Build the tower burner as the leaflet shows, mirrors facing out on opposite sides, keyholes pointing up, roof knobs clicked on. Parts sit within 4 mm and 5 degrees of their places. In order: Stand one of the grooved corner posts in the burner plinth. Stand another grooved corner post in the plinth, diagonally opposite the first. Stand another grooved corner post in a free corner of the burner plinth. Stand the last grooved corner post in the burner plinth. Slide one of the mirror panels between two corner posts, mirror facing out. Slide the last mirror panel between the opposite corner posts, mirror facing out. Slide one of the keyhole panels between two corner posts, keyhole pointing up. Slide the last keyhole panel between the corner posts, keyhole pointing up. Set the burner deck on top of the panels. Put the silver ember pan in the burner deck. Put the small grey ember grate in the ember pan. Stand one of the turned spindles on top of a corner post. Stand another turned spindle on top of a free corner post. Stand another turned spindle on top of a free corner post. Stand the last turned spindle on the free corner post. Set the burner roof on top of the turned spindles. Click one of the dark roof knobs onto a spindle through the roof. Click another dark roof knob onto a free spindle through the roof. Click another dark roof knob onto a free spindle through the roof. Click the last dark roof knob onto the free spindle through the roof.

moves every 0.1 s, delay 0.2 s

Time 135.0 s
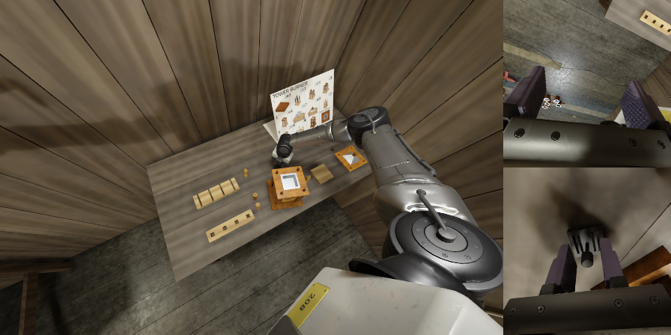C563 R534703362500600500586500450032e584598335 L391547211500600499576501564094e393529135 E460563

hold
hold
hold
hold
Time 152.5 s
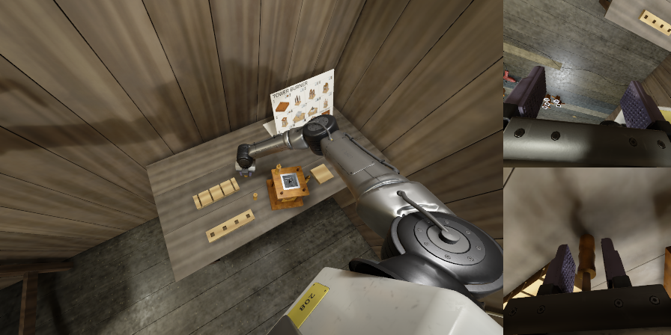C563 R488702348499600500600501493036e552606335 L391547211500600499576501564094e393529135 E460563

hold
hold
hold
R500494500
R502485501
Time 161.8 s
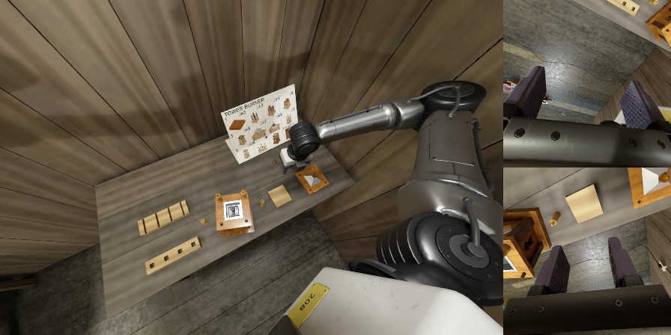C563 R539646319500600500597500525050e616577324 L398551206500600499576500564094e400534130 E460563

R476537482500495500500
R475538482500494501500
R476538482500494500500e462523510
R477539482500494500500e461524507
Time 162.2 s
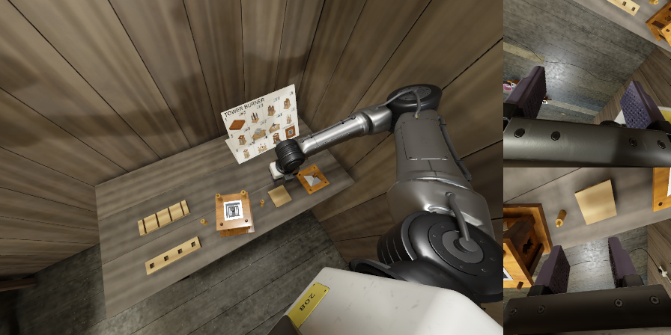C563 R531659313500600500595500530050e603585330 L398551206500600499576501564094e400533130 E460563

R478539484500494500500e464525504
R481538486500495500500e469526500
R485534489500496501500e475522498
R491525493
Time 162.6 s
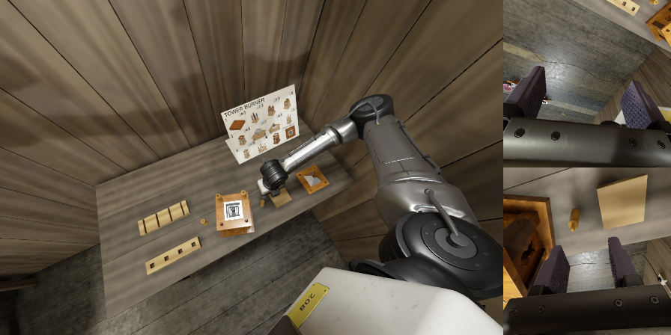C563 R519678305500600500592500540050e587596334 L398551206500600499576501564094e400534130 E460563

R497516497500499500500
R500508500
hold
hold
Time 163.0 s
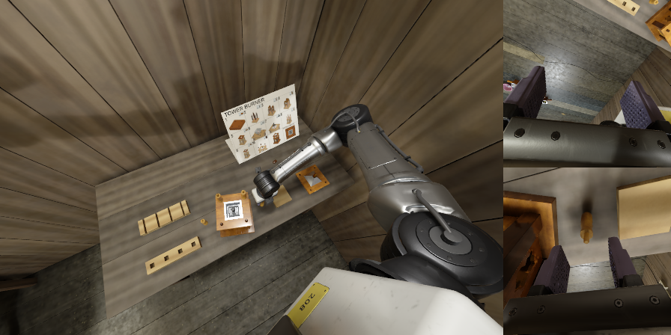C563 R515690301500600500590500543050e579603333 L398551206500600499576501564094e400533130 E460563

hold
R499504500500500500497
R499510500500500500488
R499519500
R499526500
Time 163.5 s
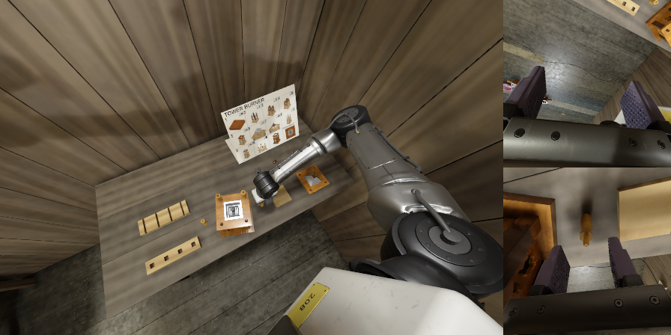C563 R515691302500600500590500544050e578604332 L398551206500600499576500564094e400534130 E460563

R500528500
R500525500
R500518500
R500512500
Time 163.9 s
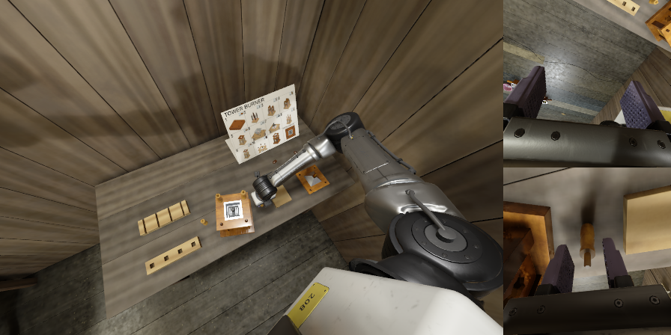C563 R514699302500600500590500544038e576609330 L398551206500600499576501564094e400534130 E460563

hold
R500501500
R500500500500500501462
hold
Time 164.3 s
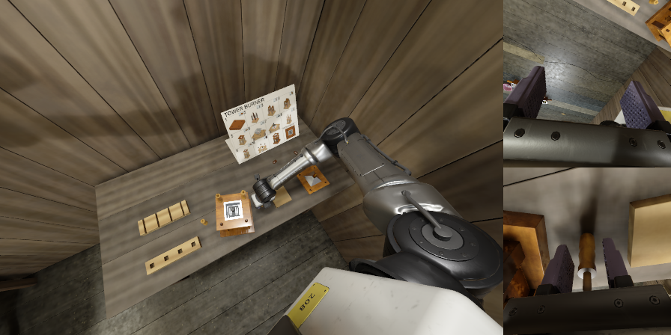C563 R514707302500600500590500544038e575613329 L398551206500600499576501564094e400534130 E460563

hold
hold
hold
hold
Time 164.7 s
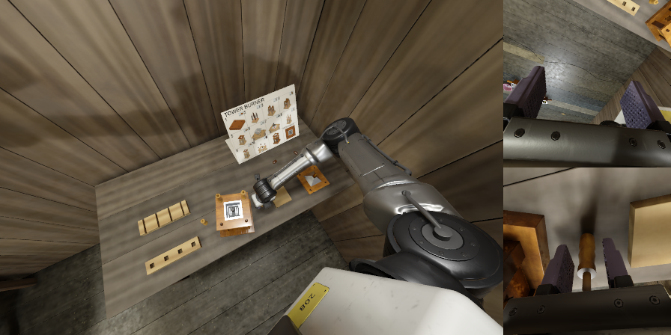C563 R514707302499600500590501544037e575613329 L398551206500600499576501564094e400534130 E460563

hold
hold
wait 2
R501493498e499494503
R502484496
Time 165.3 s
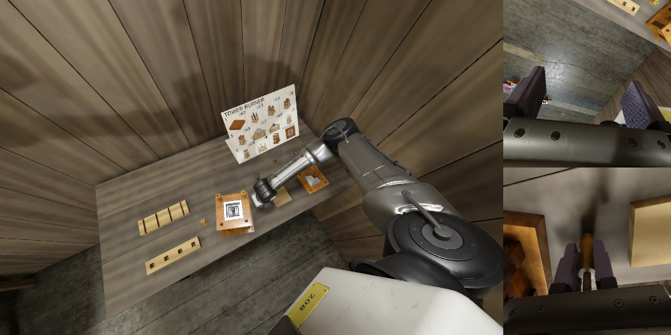C563 R514707302499600500590501544018e575613329 L398551206500600499576501564094e400534130 E460563

R505472491
R508462485500501499500
R506454482500504499500
R501450481500507500500e507483506
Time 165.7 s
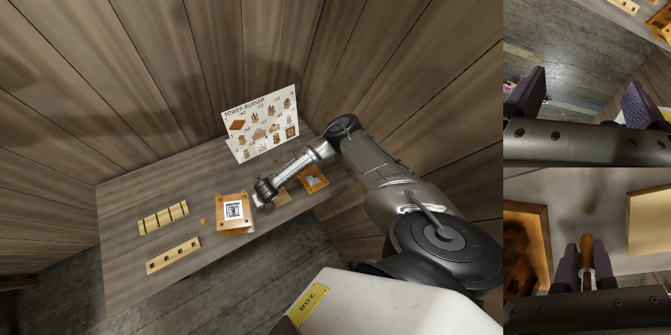C563 R516700299499600500590501544018e577609330 L398551206500600499576501564094e400534130 E460563

R493449482500510500500e497485506
R487451483500511499500e488487507
R480453483500511500500e478490506
R475455482500511500500e471492506
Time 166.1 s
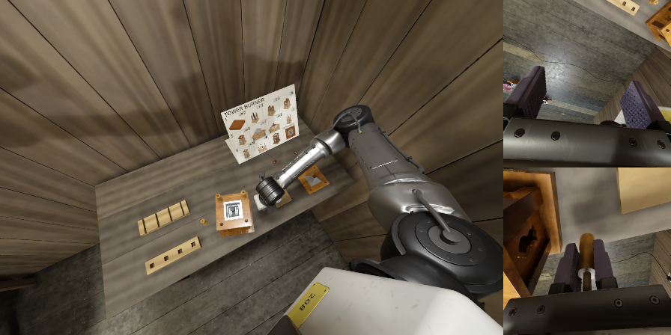C563 R516679292499600500594500535018e580602333 L398551206500600499576500564094e400534130 E460563

R472459480499511500500e463493504
R470465478499509500500
R474478478500506500500
R480491480
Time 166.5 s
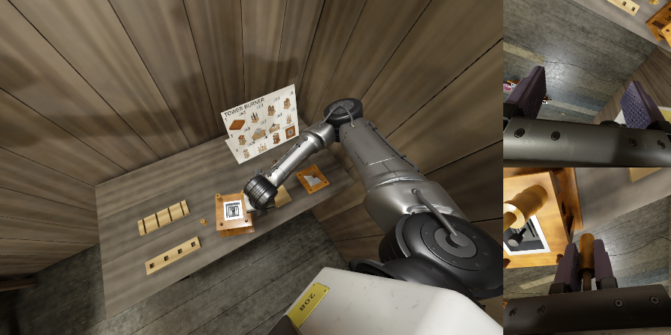C563 R506660284500600500598500519018e568598335 L398551206500600499576501564094e400533130 E460563

R488504485
R495510491
R499508496
hold
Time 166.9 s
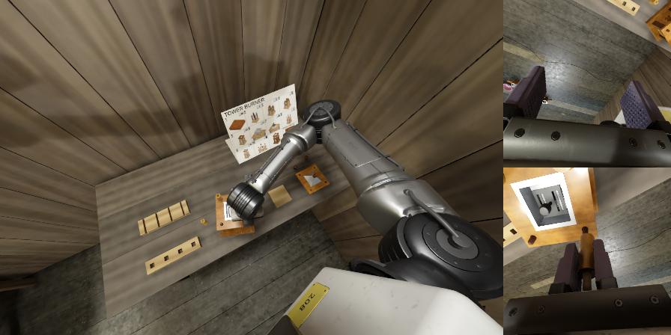C563 R497655276500600500599500514018e554600334 L398551206500600499576501564094e400533130 E460563

hold
hold
R499501500
R498503500
R499505500
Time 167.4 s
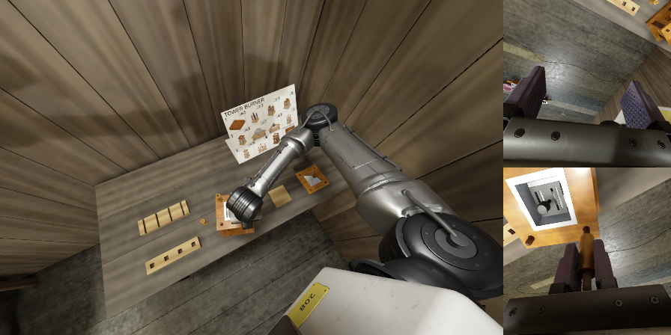C563 R497657275500600500599500514018e553602333 L398551206500600499576501564094e400534130 E460563

R500505500
R500505501
R499506501
R500506500
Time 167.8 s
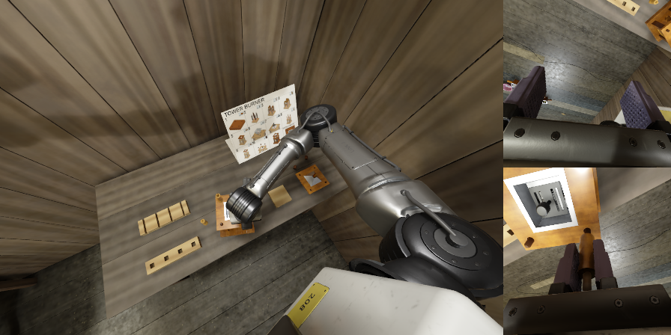C563 R497658275500600500599500514018e553603333 L398551206500600499576501564094e400534130 E460563

R500505500
R500505500
R500506500
R500506500
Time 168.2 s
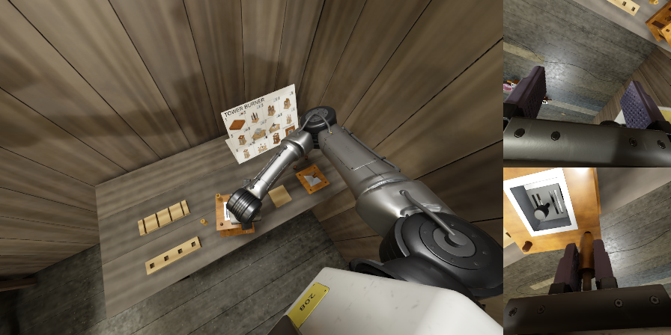C563 R496661275500600500599500514018e554604332 L398551206500600499576501564094e400534130 E460563

R500505500
R500504500
hold
hold
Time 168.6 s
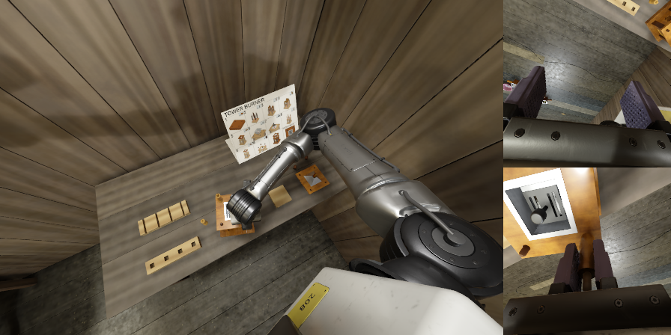C563 R496663275500600500599500514018e554605332 L398551206500600499576501564094e400534130 E460563

hold
R500500500500500499514
hold
hold
hold
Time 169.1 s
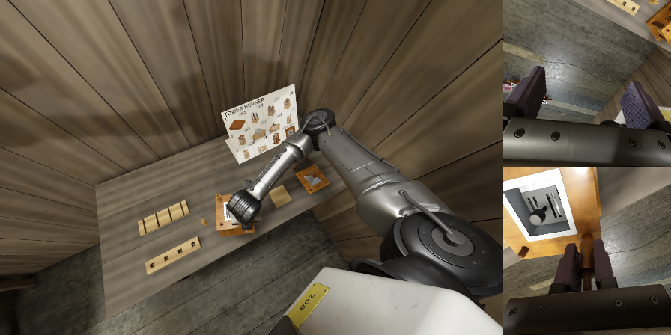C563 R497664275500600500599500514018e554606332 L398551206500600499576501564094e400534130 E460563

hold
hold
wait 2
R500493500 L502505503e497504503
R500484500 L505513508e493508506
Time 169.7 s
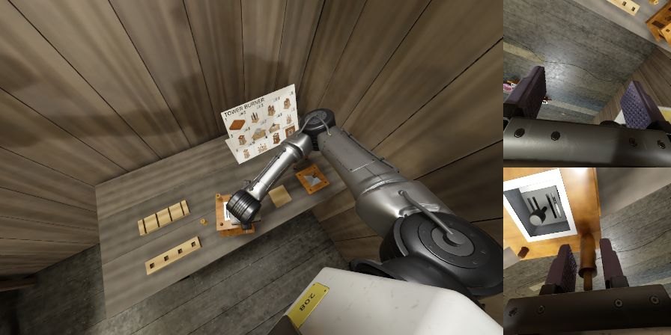C563 R497664275500600500599500514032e554606332 L398551206500600499576501564094e400534130 E460563

R500472501 L509524514e490511510
R500464502 L513533520500501500495e490508513
R500464510502500501500 L516540524e492503515
R501469521505501501500 L517542525500502500489
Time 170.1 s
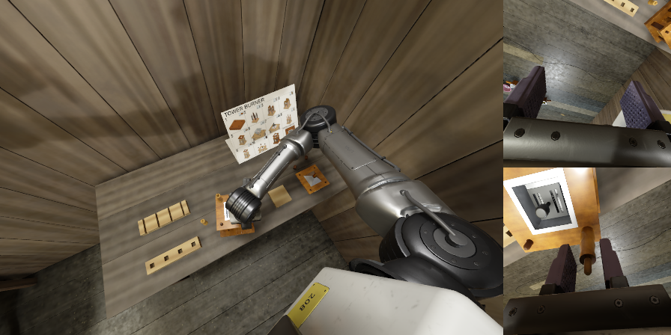C563 R496657275500600500599500514032e553602333 L400556209500600499576501564094e397536132 E460563

R502477536509502501500e515473509 L517543526500502500500
R503483548511503501500 L517543526500503500494
R506486554512503501500 L517543526501503500500
R508487554513502501500 L517543526501503499494e493497531
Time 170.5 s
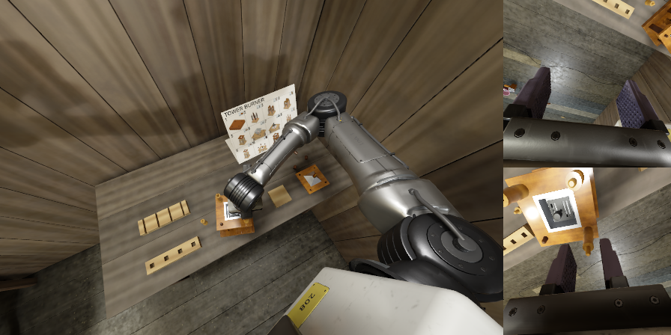C563 R497644284499600508599500512032e556592337 L407574220499600499578501562083e394537140 E460563

R510486553513502501500 L517543526e493497535
R511484552513503501500 L516543525500502500494e493500539
R513482548513503501500 L517543525500503500500e493503541
R513481542511503501500 L517543526501503500494e495505544
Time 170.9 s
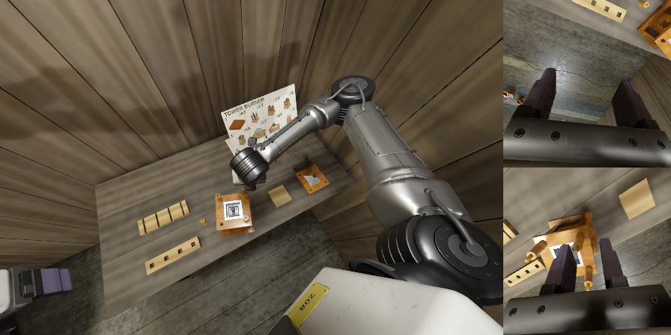C564 R497636307498597526600500509032e566582339 L411592232500600499581500559071e387534155 E460563

R510484530508502501500 L517543526501503500500e496508545
R507490519505501500500 L516543526500503500494e498512548
R503495508503500500500 L516543526500503500500e500516549
R501498502 L516543526501502500497e501520546
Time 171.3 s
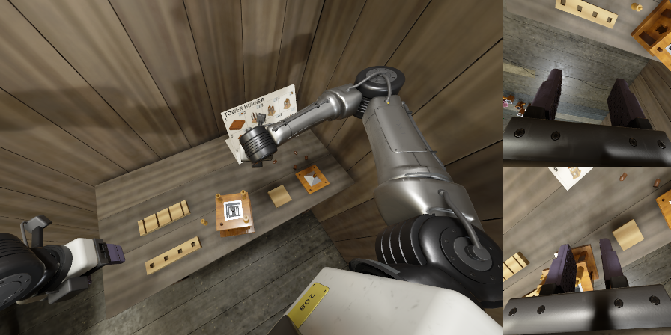C563 R505630325498591541600500505032e580577338 L422612242500600500583500556059e388538173 E460563

L516543525501502500500e499533540
L517543525501503500500e502536540
L517543526500503500500
L516543526500503500500
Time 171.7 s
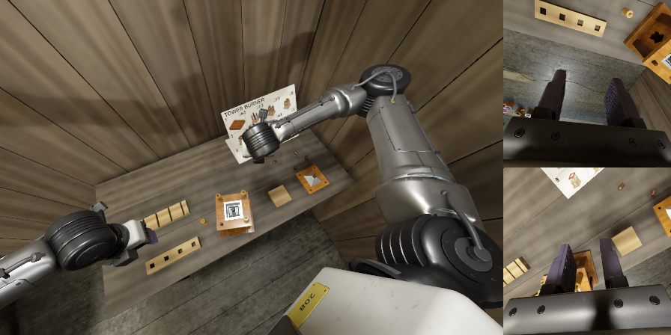C563 R506629327498590543600500505032e582576338 L429631253500600500585500552050e388548193 E460563

L516544526
L516544525501502500500
L515544524501503500500e516531533
Re500500500 L514545523500503501500e518531531
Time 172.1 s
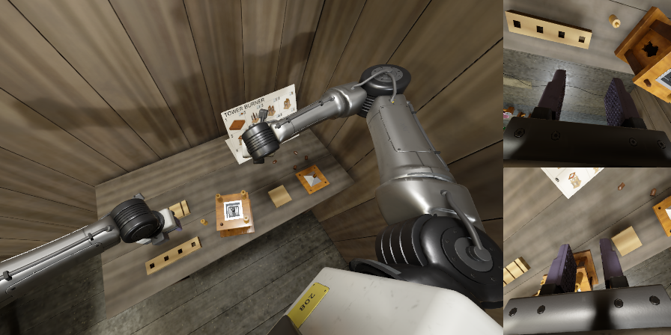C563 R506629327498590543600500505032e582576338 L437650264500600499587500549050e392562210 E460563

L513546521500502501500e519532528
L512547519501502500500
R500501500 L509547514
L506543510500501500500e512542505
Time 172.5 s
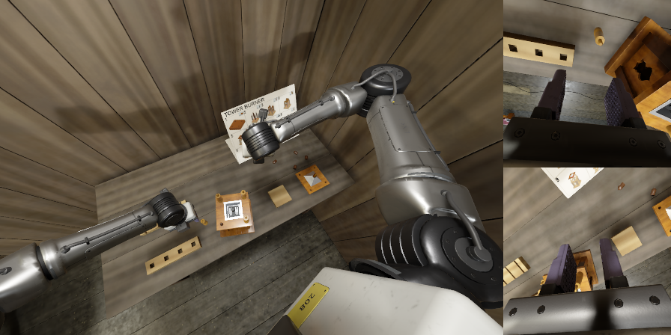C563 R506628327498590543600500505032e582576338 L443670274500600499589500545050e400576224 E460563

L502532506e508533500
L500520502e505519499
L499509501
hold
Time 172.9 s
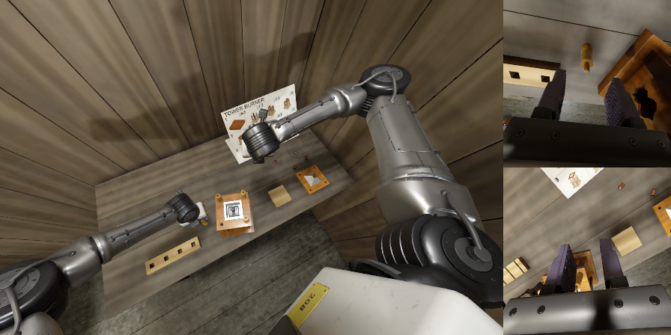C564 R503628327498590543600500504032e579575338 L443686279500600499590500544050e402591229 E460563

hold
hold
hold
hold
hold
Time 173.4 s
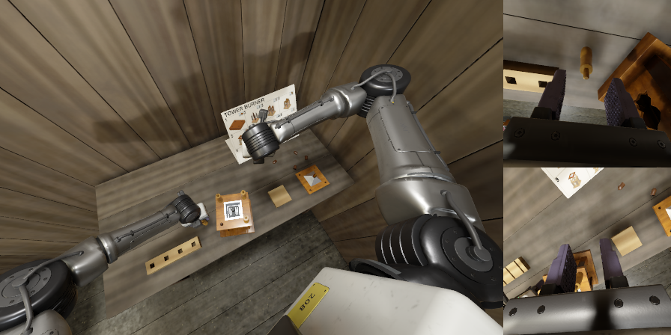C563 R506629327498590543600500505032e582576338 L446690279500600500590500544050e406594228 E460563

L499500500
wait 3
L500504499
L500510498500500500488
L501519498
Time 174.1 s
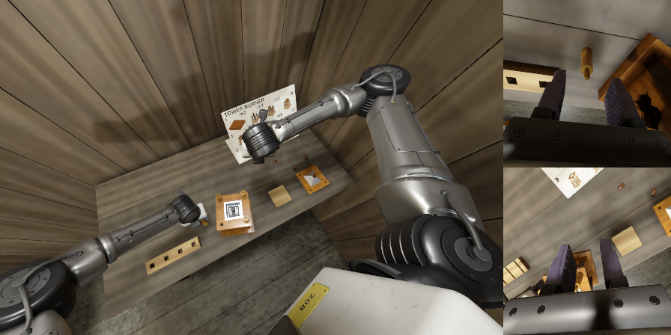C563 R506629327498590543600500505032e582576338 L446690279500600500590500544050e406594228 E460563

L501526499
L500528500
L500526500
L500519500
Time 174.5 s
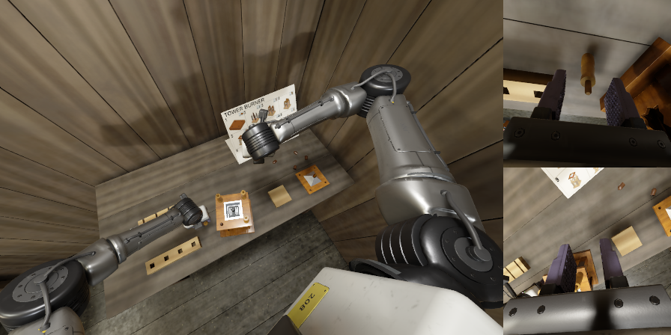C563 R506629327498590543600500505032e582576338 L446698279500600499590500544050e408600228 E460563

L500512500
hold
L500501500
Le500497502
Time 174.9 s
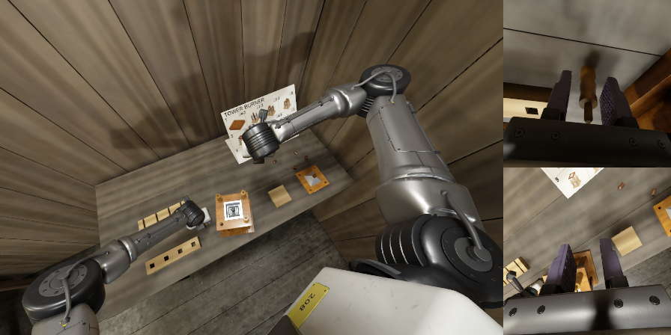C563 R506629327498590543600500505032e582576338 L446707279500600500590500544038e411606228 E460563

L500500500501500500462
hold
hold
hold
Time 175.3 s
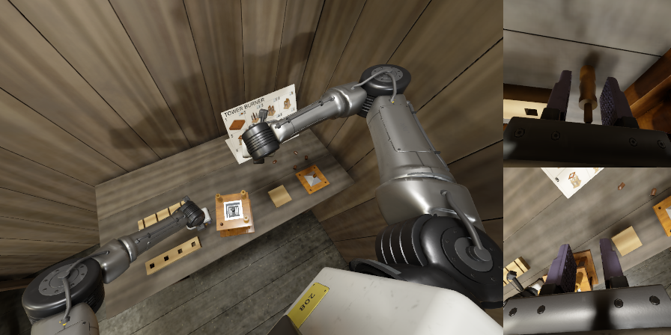C563 R506629327498590543600500505032e582576338 L446706279500600501590500544038e411606228 E460563

hold
hold
hold
hold
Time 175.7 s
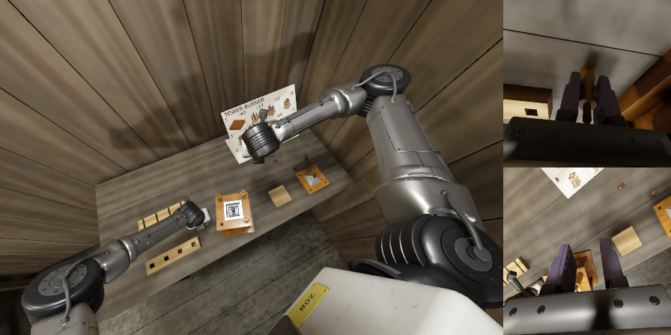C563 R506629327498590543600500505032e582576338 L446707279500600501590500544019e411606228 E460563

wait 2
L500493500
L500484500
L500470500500499500500
L500459500499498500500e487469500
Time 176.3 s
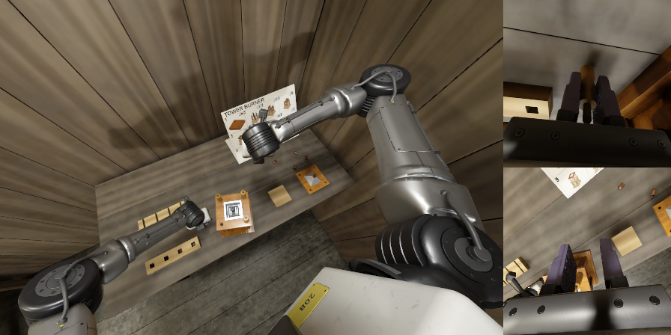C563 R506629327498590543600500505032e582576338 L446706279500600501590500544018e411605228 E460563

L501450500499496500500
L503447500500495500500
L507447498500494500500
L511448497499494500500e491466497
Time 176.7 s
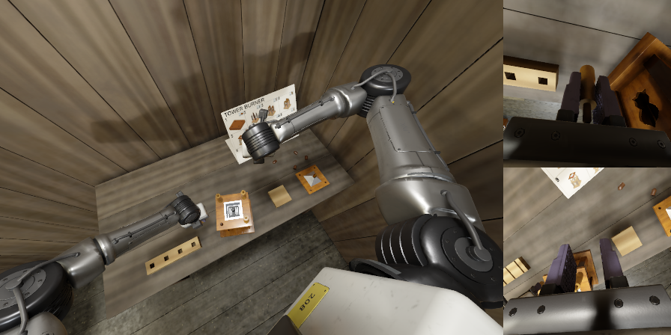C563 R506629327498590543600500505032e582576338 L447686279500600500588500548018e405593228 E460563

L517451495499495500500e496466502
L524454494500495500500
L533463491500495500500
L540472489499495499500
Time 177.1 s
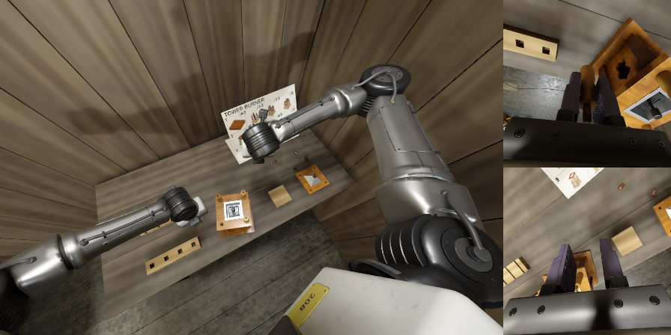C563 R506629327498590543600500505032e582576338 L451666277500600500584500554018e402579227 E460563

L540485490499496499500
L533495491500497500500
L521504494500498500500
L511509497
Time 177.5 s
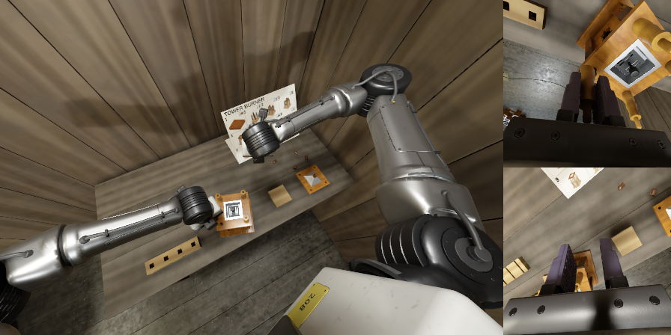C564 R503627327498590543600500504032e579575338 L463652274500600500580500560018e402571232 E460563

L504507499
hold
L500500500
hold
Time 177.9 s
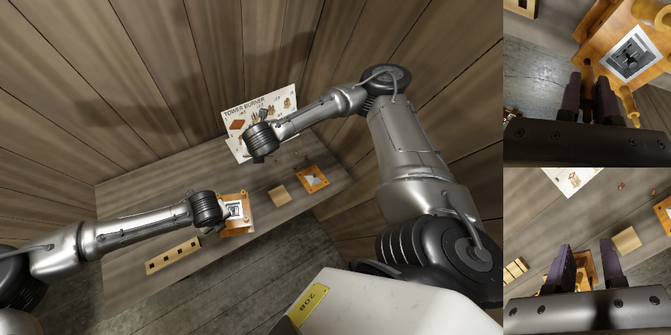C564 R503627327498590543600500504032e579575338 L469655272500600500579500561018e405574235 E460563

hold
L500502500
L500504500
L500506500e502500502
L500506500
L500506500
L500506500
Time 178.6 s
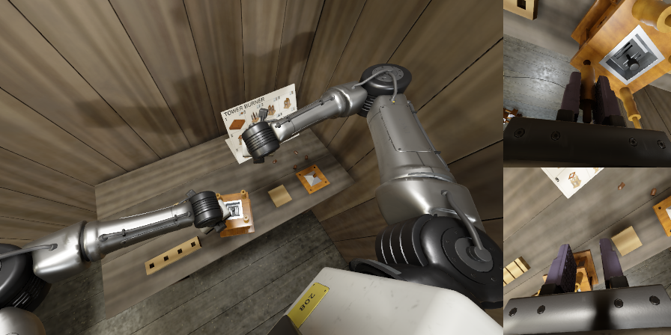C564 R503627327498590543600500504032e579575338 L469656272500600500579500561018e405575235 E460563

L500506500
L500505500
L500505500
L500505501
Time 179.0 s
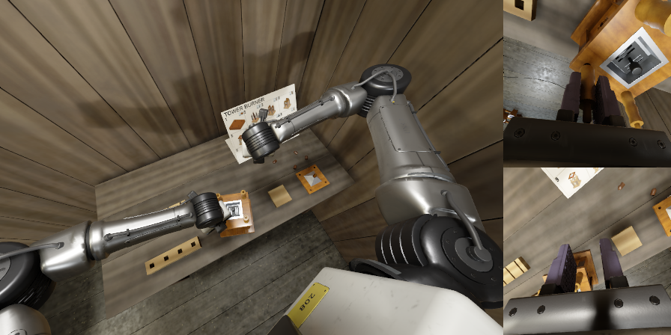C564 R503628327498590543600500504032e579575338 L469659272500600500579500561018e405576236 E460563

L500506501
L500506500
hold
hold
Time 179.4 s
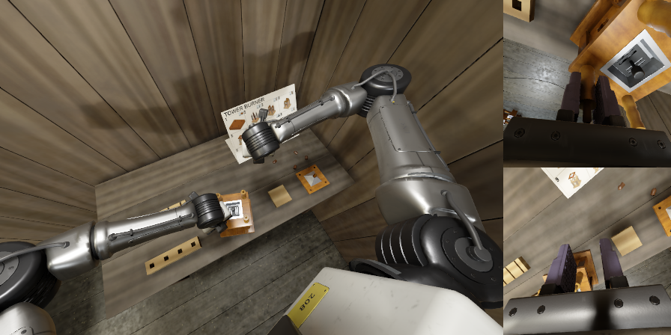C564 R503628327498590543600500504032e579575338 L469661272500600500579500561018e406578236 E460563

hold
L499500500500500500514
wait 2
L500500500
hold
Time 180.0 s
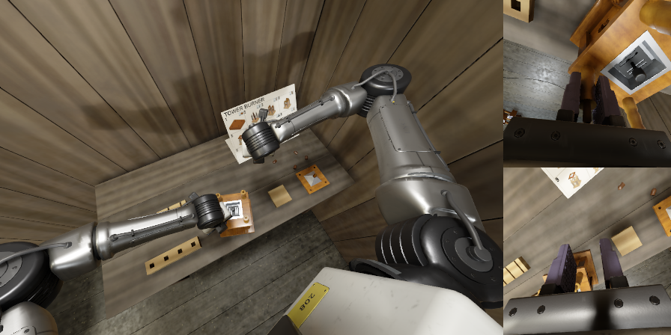C564 R503628327498590543600500504032e579575338 L469662272500600500579500561018e406579236 E460563

hold
hold
hold
hold
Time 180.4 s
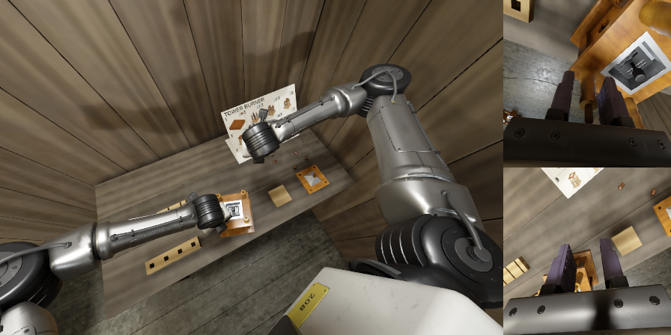C564 R503628327498590543600500504032e579575338 L469662272500600500579500561032e406579236 E460563

hold
hold
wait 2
R506504501 L500493500
R514508502 L500485500
